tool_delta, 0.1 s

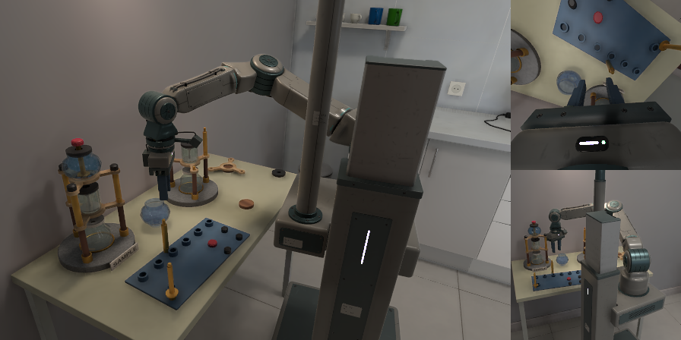R -219 450 783, 0 100 0, 8 0 -100, 38. Base. Camera 622, 2 44 90, 100 -4 0

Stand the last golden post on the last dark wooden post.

R498534520500500500500 B500500500
